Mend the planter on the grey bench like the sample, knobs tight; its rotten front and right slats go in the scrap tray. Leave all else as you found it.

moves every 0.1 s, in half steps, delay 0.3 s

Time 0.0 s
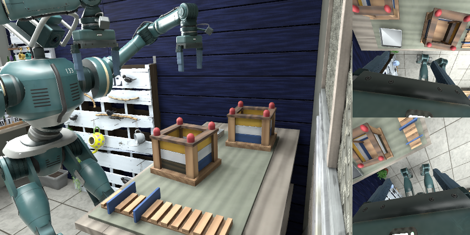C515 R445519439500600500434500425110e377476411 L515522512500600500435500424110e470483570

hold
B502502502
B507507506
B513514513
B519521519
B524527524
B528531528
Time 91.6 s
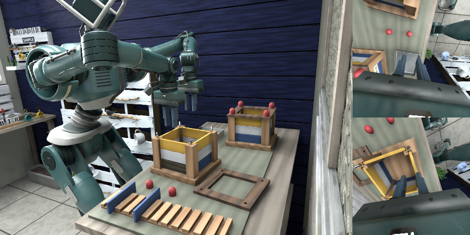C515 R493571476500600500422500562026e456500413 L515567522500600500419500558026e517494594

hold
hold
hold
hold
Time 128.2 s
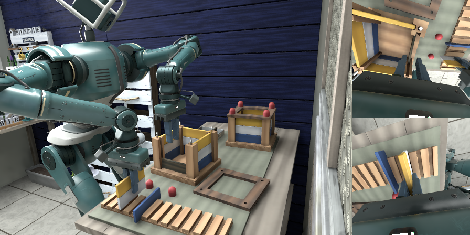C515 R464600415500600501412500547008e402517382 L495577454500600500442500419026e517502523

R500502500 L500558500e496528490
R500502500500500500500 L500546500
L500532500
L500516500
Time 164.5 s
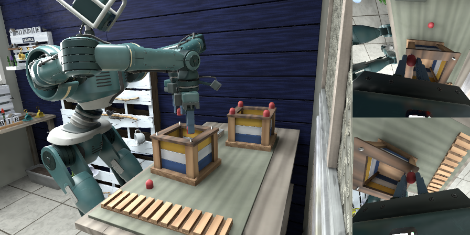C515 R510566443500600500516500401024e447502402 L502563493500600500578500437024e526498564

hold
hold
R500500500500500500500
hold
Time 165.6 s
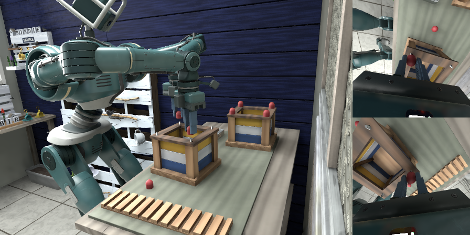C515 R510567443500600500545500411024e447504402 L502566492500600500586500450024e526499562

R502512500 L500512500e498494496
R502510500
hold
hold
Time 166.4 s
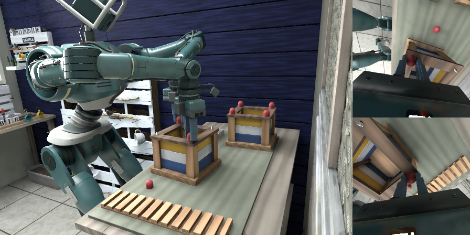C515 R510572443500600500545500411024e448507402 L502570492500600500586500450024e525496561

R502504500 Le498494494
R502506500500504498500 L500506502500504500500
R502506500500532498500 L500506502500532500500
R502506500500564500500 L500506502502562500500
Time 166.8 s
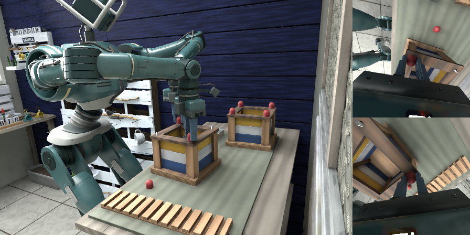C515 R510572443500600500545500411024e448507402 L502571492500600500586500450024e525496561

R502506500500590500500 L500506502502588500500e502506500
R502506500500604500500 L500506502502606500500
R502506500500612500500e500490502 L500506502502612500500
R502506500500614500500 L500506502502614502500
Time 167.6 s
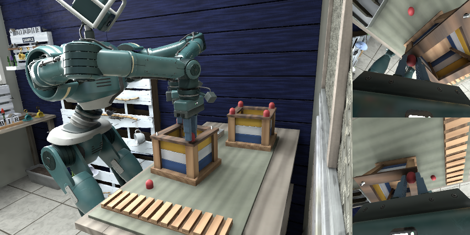C515 R510572443500600500447500415024e448505403 L502571492500600500502500400024e526497561

R500506500502614500500 L500506502502614500500
R502506500500614500500e498486502 L500506502502614500500
R500506500500614500500 L500506502502614500500
R500506500500614498500 L500504502502614500500e500504496
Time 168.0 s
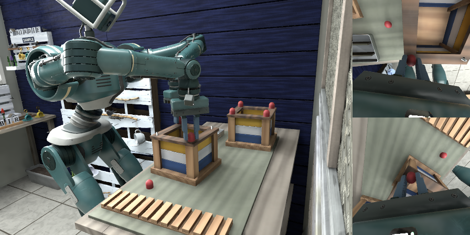C515 R510572443500600500400500493024e448504403 L502571492500600499420500439024e526499561

R500506500500614500500 L500504502502614500500
R500506500500614500500 L500504502502614498500
R500506500500614500500 L500504502502614498500
R500506500500614500500 L500504502502614500500e500504496
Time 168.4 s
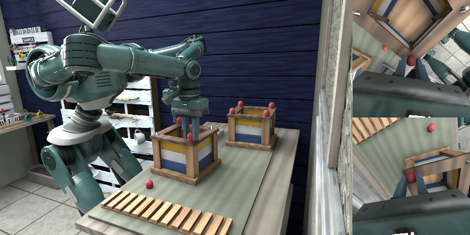C515 R510572443500600500421500561024e448501404 L502571492500600499400500508024e527501562

R500506500500614500500 L500504502502614500500
R500506500500614500500e502484506 L500504502502614500500
R500506500500612500500 L500504502502614500500
R500506500500612500500 L500504500502614500500
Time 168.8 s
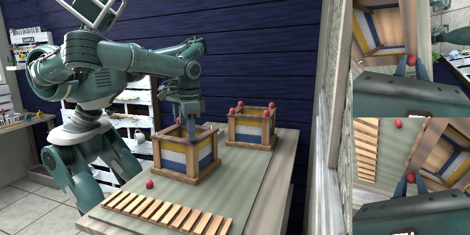C515 R510572443500600500503500600024e448499404 L502571492500600500448500585024e527502562

R500506500500614500500 L500504500502612500500e500504498
R500506500500614498500 L500504500502612500500
R500506500500614498500e502482508 L500504500502614500500
R500506500500614500500 L500504500502614500500
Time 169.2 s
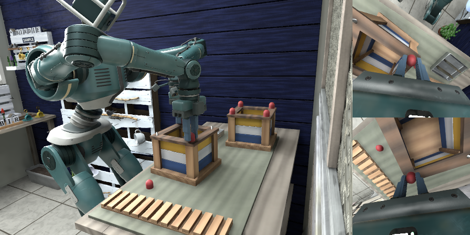C515 R510572443500600500576500565024e448496405 L502571492500600500528500596024e527504562

R500506500502614500500 L500504500502614500500
R500506500502612498500 L500504500502612500500e500502498
R500506500500600500500 L500504500502600500500
R500506500500582500500 L500504500502582500500
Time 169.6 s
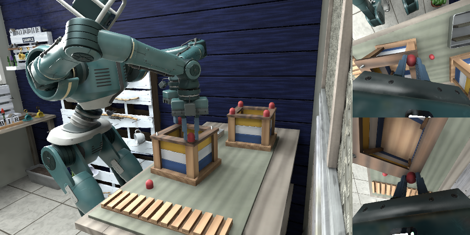C515 R510572443500600500599500487024e449493407 L502571493500600499590500544024e527505562

R500504500500548500500 L500504500500548500500
hold
hold
hold
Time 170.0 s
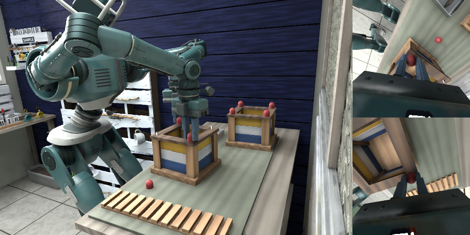C515 R510572443500600500571500429024e449490408 L502571493500600500598500480024e527505562

R500506500500500500510 L500504500500500500510
hold
hold
R500500500
R500498500500484500500 L500500500500482500500
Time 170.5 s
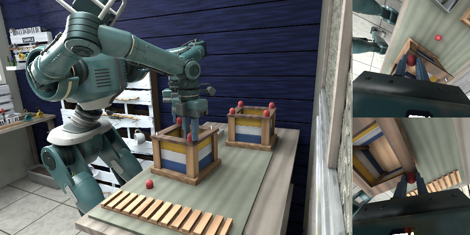C515 R510572443500600500568500427025e449490408 L502571493500600500597500477026e527506562

R500500500500452500500 L500500500500452500500
R500500500500422500500e500508496 L500500500500424500500e500494500
R500500500500402500500 L500500500500402500500
R500500500500392500500 L500500500500392500500
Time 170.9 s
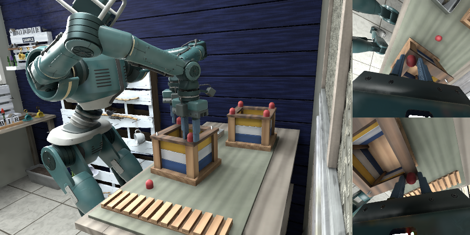C515 R510573443500600500572500430034e449490408 L502572493500600500598500482034e527506562

R500502500500388500500 L500500500500388500500e500494500
R500500500500388500500 L500500500500388500500
R500500500500388500500 L500500500498388500500e498492500
R500500498498388500500 L500500500500388500500
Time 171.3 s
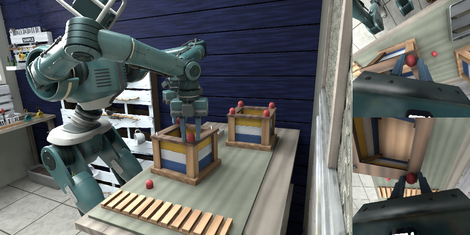C515 R510573443500600500600500490034e449493407 L502572493500600500588500547034e527505562

R500500500500388500500 L500500500500388500500
R500500500500388500500e498508496 L500500500500388498500e500490498
R500500500500388500500 L500500500500386498500
R500500500500388500500 L500500500500386500500
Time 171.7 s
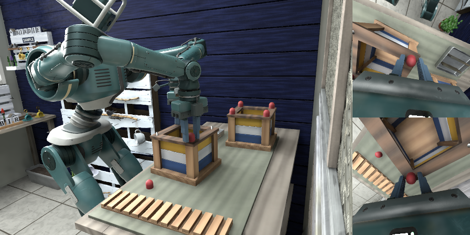C515 R510573443500600500574500567034e448497405 L502572493500600500525500597034e527504562

R500502500500388500500 L500502500500388500500e500494500
R500500500500386500500 L502500500500388500500
R500500500500386500500 L500498500500388500500
R500500500500388500500 L500500500498386500500e498492500
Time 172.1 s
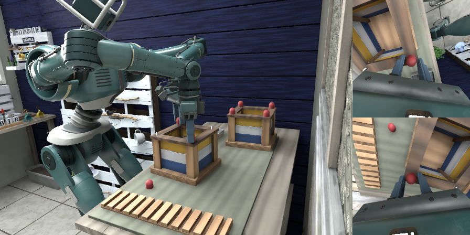C515 R510573443499600500500500600034e448499404 L502572493500600500445500583034e527503561

R500500500500388500500 L500502500500386500500
R500500500500388500500e498502498 L500500500500388500500
R500502500500388500500 L500500500500388500500
R502500500500388500500 L500500502500388500500e498488500
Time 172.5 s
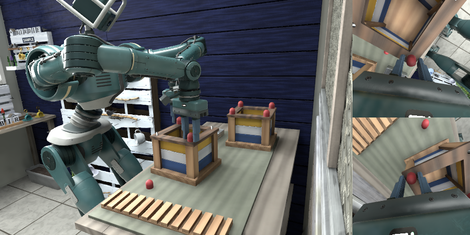C515 R510573443500600500426500567034e448502403 L502572493500600500401500515034e527501561

R500500500500388500500 L500500502500388500500
R500498500500388500500 L500500500500388498500
R500500500500388500500 L500500500500388498500e498492498
R500502500500388500500 L500500500498388500500
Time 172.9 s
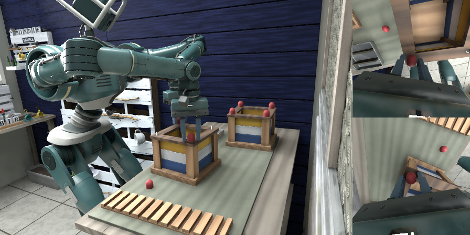C515 R510573443500600500400500490034e448503403 L502572493500600500423500437034e526500561

R500500500498388500500 L500500500498388500500e498490502
R500500500498388500500 L500500500500388500500
R500500502500386500500 L500500498500388500500
R500502500500394500500e500502500 L500500500500396500500e496488496
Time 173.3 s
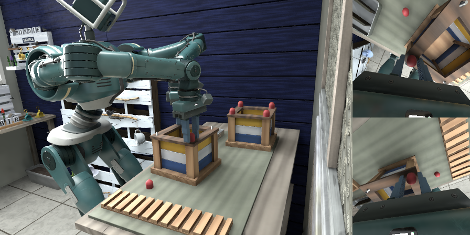C515 R510573443500600500440500420034e448506402 L502572493500600500495500400034e526498561

R500500500500408500500 L500500500500410500500e494478496
R500498500500436500500 L500498500500436500500e490464492
R500496500500470500500 L500496500500470500500
L500496500500492498500
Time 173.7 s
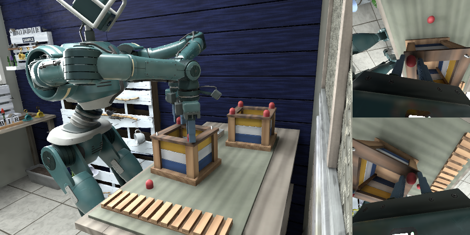C515 R510573443500600500509500400034e448507402 L502572492500600500562500422034e525496560

R500498500
hold
hold
R500500500500500500482 L500500500500500500482
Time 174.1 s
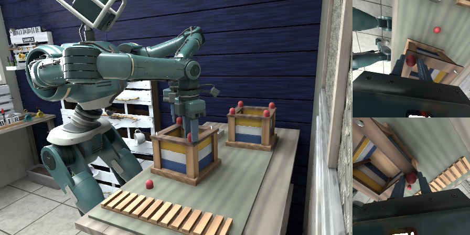C515 R510572443500600500546500411034e448507402 L502571492500600500587500451034e524491559

hold
hold
hold
hold
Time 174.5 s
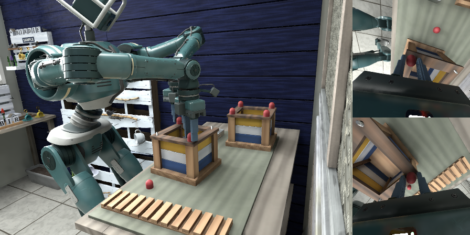C515 R510572443500600500546500411026e447507402 L502571493500600500587500451025e524491559

R500500500500500500491
R500500500500518500500 L500500500500518500500
R500500500500548500500 L500500500500548502500
R500500500500578500500 L500500500500578502500e502506504
R500500500500598500500 L500500500500598502500
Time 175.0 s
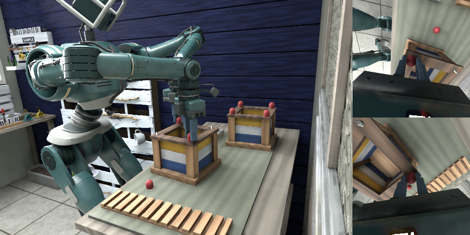C515 R510572443500600500544500410024e447507402 L502571493500600500586500449024e524491559

R500500500500608500500 L500500500502608500500
R500500500500612500500 L500500500502612500500
R500500500502612500500e500488502 L498500502502612502500e502508502
R500500500502612500500 L498500502502612502500
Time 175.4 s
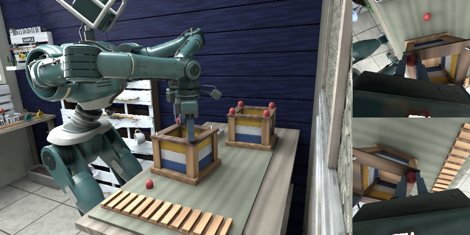C515 R510572443500600500485500401024e448506402 L502571492500600500542500409024e525492560

R500500500500614500500 L498500502502612502500
R500500500500614500500 L500500502502612500500e502508500
R500500500500612498500 L500500502502612500500
R500500500500612498500 L500500502502612500500
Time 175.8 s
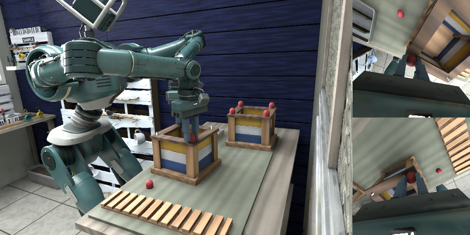C515 R510572443500600500417500445024e448504403 L502571492500600499461500408024e525495560

R500500500500612498500 L500500502502612500500
R500500500500612498500e500486502 L500500504502612500500e500504500
R500500500500612498500 L500498504502612498500
R500500500500612498500 L500498504502612498500
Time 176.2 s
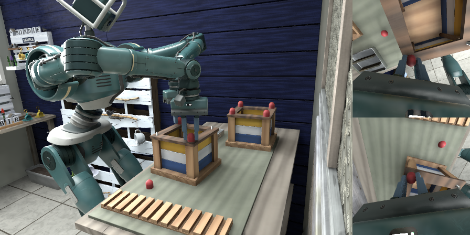C515 R510572443500600500403500525024e448503403 L502571492500600499406500467024e526498561

R502500500500612498500 L502498502502614498500
R502500500500612498500 L502498502502612498500e500502498
R502500500500614498500e502484506 L502498502502612498500
R502500500500612500500 L502498502502612498500
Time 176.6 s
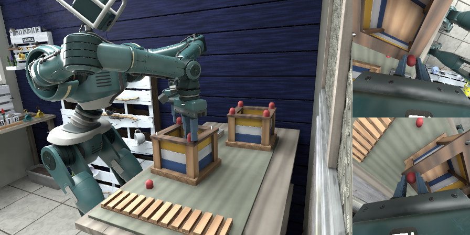C515 R510572443499600500453500588024e448501404 L502571492500600499412500548024e526500561

R500500500500612500500 L502498502502612500500
R500500500500612500500 L502498502500612500500e500504502
R502500500500612500500 L502498502500612500500
R502500500500612500500 L502498500500612500500
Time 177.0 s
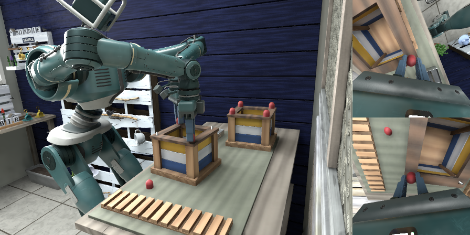C515 R510572443500600500524500597024e448498405 L502571492500600500467500594024e527501561

R500500500500614498500e500480508 L502498500500612500500
R500498500500614498500 L502498500500612500500e500500502
R500498500500612500500 L502498500500612500500
R500498500500612500500 L502498500500614500500
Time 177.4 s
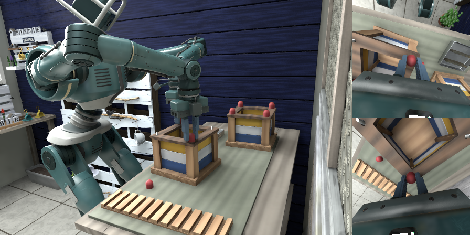C515 R510572443500600500592500538024e448496406 L502571493500600500556501583024e527503562

R500498500500604500500 L500498498500606500500
R500498500500592500500 L500498498500592500500e500500498
R500498500500564500500 L500498498500564500500
R500498500500530500500 L500498498500530500500
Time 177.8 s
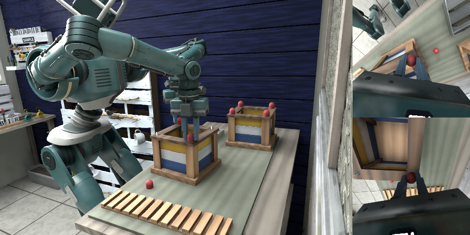C515 R510572443500600500591500458024e449491408 L502571493499600500599501514024e527504562

hold
hold
hold
hold
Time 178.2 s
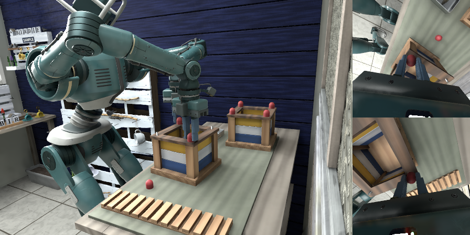C515 R510572443500600500568500427024e449489409 L502571493499600500597500476024e527505562

hold
hold
R498496500
hold
hold
R500496500500500500511 L500498500500498500510
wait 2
L498500500
hold
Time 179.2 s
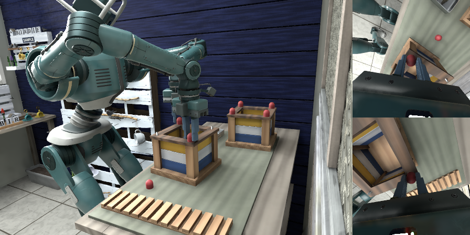C515 R510572443500600500568500427024e449489409 L502571493500600500597500477031e527504562

hold
R498502500500482500500 L500500500500484500500
R498502500500452500500 L500500500500452500500
R500502500500424500500 L500500500500422500500
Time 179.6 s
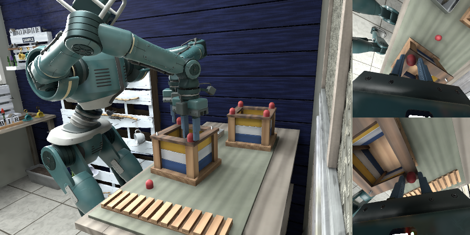C515 R510572443500600500568500427035e449489409 L502571493500600500597500477034e527504562

R500500500500402500500 L500500500500402500500e498492496
R500498498500392500500 L500500500500392500500
R498500500500388500500 L500500500500388498500
R500500500500388500500e500512494 L500500500500388500500e498492498
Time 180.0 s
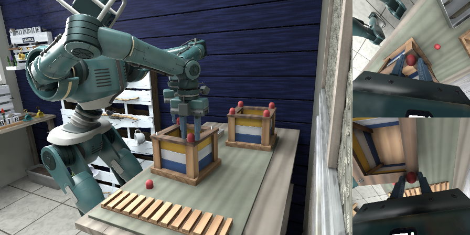C515 R510572443500600500592500461035e449491408 L502571493500600500598500518034e527505562

R500500500500388500500 L500500500500388500500
R500500500498388500500 L500500500500388500500
R500500500500388500500 L500500500500388500500e498492498
R500500500500386500500 L500500500500388498500
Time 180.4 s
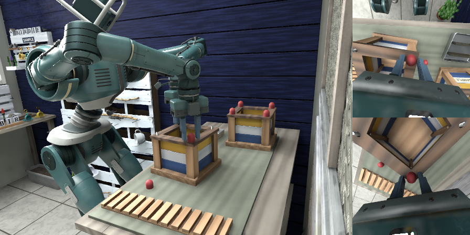C515 R510572443500600500591500541035e448494406 L502571493500600500553500585034e527503562

R500500498500388500500 L500500500500388498500
R500500500500388500500e500508498 L500500500500386500500e500492500
R500500500500388500500 L500500500498386500500
R500500500500388500500 L500500500498388500500e498490500
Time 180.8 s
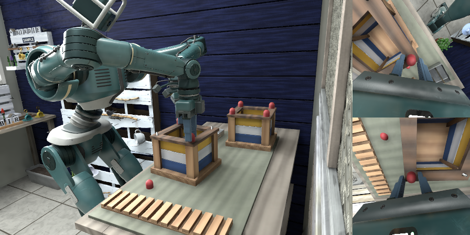C515 R510572443500600500540500592035e448498404 L502571492500600500484500599034e527501561

R500502500500388500500 L500500500500388500500
R500500500500386500500 L500498500500388500500
R500500500500386500500 L500500500500388500500e498488500
R500500500500388500500 L500500502500388500500
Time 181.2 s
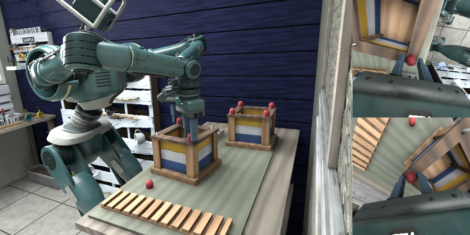C515 R510572443500600500460500591035e448500404 L502571492500600500416500554034e526500561

R500500500500388500500e498502498 L500500500500388500500
R500500500500388500500 L500500500500388500500
R500500500500388500500 L500500500500388500500e498488500
R500500500500388500500 L500500500500388500500
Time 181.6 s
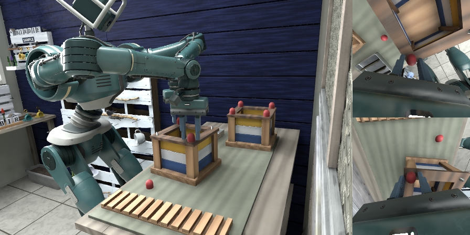C515 R510572443500600500402500521035e448503403 L502571493500600500407500464034e526498561

R500500500500388500500 L500500500500388498500
R500500502500388500500 L500500500500388498500e496484496
R500500500500388500500 L500500500498386500500
R500500500500388500500 L500500500498386500500
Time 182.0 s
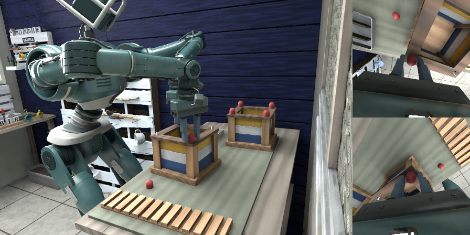C515 R510572443500600500419500442035e447504402 L502571493500600501464500407034e526496560

R502500500500388500500e500502500 L500500500500388500500e496488498
R500500500498394500500 L500500500500396500500
R500500500498408500500 L500498500500408500500
R500500500500436500500 L500500500500436500500
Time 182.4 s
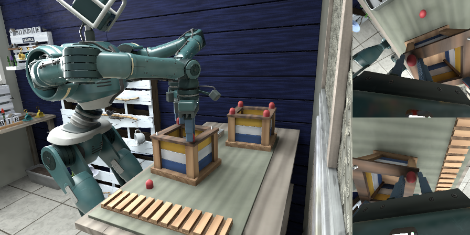C515 R510572443500600500488500401035e447506402 L502571493500600500545500411034e525494560

R500502500500470500500 L500502500500470498500
L500502500
hold
hold
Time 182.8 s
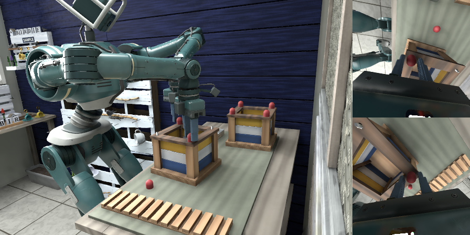C515 R510572443500600500544500410035e448507402 L502571493500600500586501450034e524492560

R500500500500500500481 L500500500500500500482
hold
hold
hold
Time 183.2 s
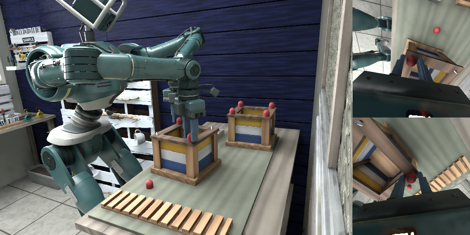C515 R510572443500600500545500411035e448507402 L502571493500600500587500451033e524492559

hold
L500500500500500502491
R500500500500518500500 L500500500500518502500e500496502
R500500500500548500500 L500500500500548500500
R500500500502578500500 L500500500500578500500
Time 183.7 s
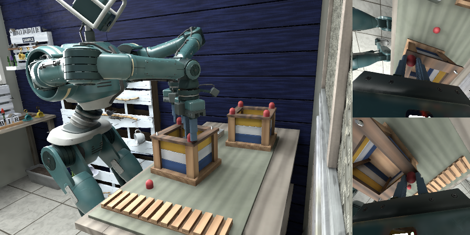C515 R510572443500600500545500411024e448507402 L502571493500600500587500451024e524492559

R500500500502598500500 L498500500500598500500
R500500500500608500500e500490502 L498500500502608500500e504510502
R500500500500612498500 L498500500502612502500
R500500500500612498500 L498500502502614502500
